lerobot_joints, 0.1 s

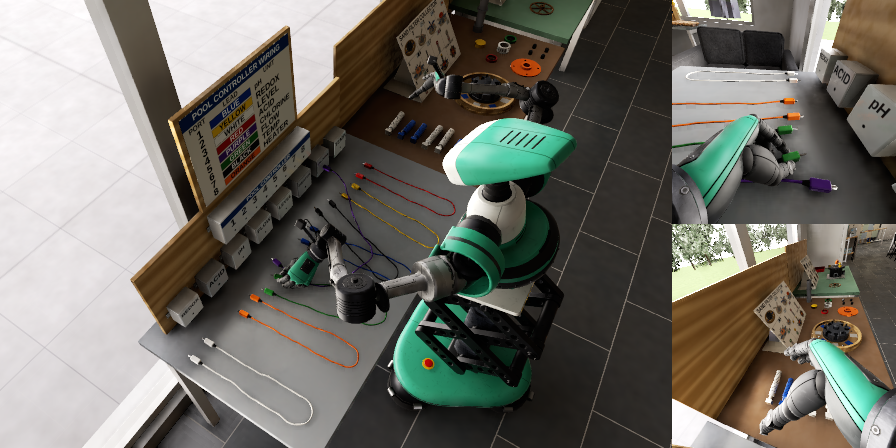R joints 150 86 -112 133 -129 103 -41, 495 -399 264, 70 1 -71, 1 -100 0, 96, tips 15 -12 123, 21 106 124, 4 106 125, -13 107 122, -28 104 102. L joints 119 57 -128 112 -137 92 1, 564 367 15, 63 14 -77, 23 -97 0, 2, tips 15 -34 125, 16 -59 126, 7 -43 73, -10 -41 65, -21 -39 59. Torso joints 162. Base. Camera -14 975 1353, 32 -52 -79, -85 -53 0
{"right_j1.pos": 149.7, "right_j2.pos": 86.4, "right_j3.pos": -112.3, "right_j4.pos": 132.6, "right_j5.pos": -128.5, "right_j6.pos": 102.5, "right_j7.pos": -41.4, "right_grip.pos": 100, "right_thumb_x.pos": 15.0, "right_thumb_y.pos": -12.1, "right_thumb_z.pos": 123.0, "right_index_x.pos": 21.1, "right_index_y.pos": 105.7, "right_index_z.pos": 124.2, "right_middle_x.pos": 4.0, "right_middle_y.pos": 106.4, "right_middle_z.pos": 125.3, "right_ring_x.pos": -12.5, "right_ring_y.pos": 106.8, "right_ring_z.pos": 121.6, "right_little_x.pos": -28.2, "right_little_y.pos": 104.4, "right_little_z.pos": 102.2, "left_j1.pos": 119.1, "left_j2.pos": 56.5, "left_j3.pos": -128.2, "left_j4.pos": 112.3, "left_j5.pos": -136.8, "left_j6.pos": 92.1, "left_j7.pos": 0.6, "left_grip.pos": 2, "left_thumb_x.pos": 15.2, "left_thumb_y.pos": -34.1, "left_thumb_z.pos": 124.7, "left_index_x.pos": 15.7, "left_index_y.pos": -58.6, "left_index_z.pos": 125.8, "left_middle_x.pos": 6.6, "left_middle_y.pos": -43.3, "left_middle_z.pos": 72.9, "left_ring_x.pos": -9.8, "left_ring_y.pos": -40.6, "left_ring_z.pos": 65.1, "left_little_x.pos": -21.3, "left_little_y.pos": -39.1, "left_little_z.pos": 58.8, "t1.pos": 161.5, "forward.pos": 0.0, "left.pos": 0.0, "turn_left.pos": 0.0}

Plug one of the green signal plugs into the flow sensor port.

{"right_j1.pos": 149.7, "right_j2.pos": 86.4, "right_j3.pos": -112.3, "right_j4.pos": 132.6, "right_j5.pos": -128.5, "right_j6.pos": 102.6, "right_j7.pos": -41.4, "right_grip.pos": 100, "right_thumb_x.pos": 14.9, "right_thumb_y.pos": -12.0, "right_thumb_z.pos": 123.1, "right_index_x.pos": 21.1, "right_index_y.pos": 105.6, "right_index_z.pos": 124.3, "right_middle_x.pos": 3.9, "right_middle_y.pos": 106.3, "right_middle_z.pos": 125.3, "right_ring_x.pos": -12.6, "right_ring_y.pos": 106.7, "right_ring_z.pos": 121.6, "right_little_x.pos": -28.2, "right_little_y.pos": 104.3, "right_little_z.pos": 102.2, "left_j1.pos": 119.2, "left_j2.pos": 56.6, "left_j3.pos": -128.1, "left_j4.pos": 112.3, "left_j5.pos": -136.8, "left_j6.pos": 92.1, "left_j7.pos": 0.5, "left_grip.pos": 0, "left_thumb_x.pos": 16.3, "left_thumb_y.pos": -48.2, "left_thumb_z.pos": 119.5, "left_index_x.pos": 17.7, "left_index_y.pos": -45.7, "left_index_z.pos": 120.6, "left_middle_x.pos": 6.6, "left_middle_y.pos": -43.3, "left_middle_z.pos": 69.9, "left_ring_x.pos": -9.8, "left_ring_y.pos": -40.6, "left_ring_z.pos": 62.2, "left_little_x.pos": -20.3, "left_little_y.pos": -39.5, "left_little_z.pos": 55.8, "t1.pos": 161.5, "forward.pos": 0.0, "left.pos": 0.0, "turn_left.pos": 0.0}
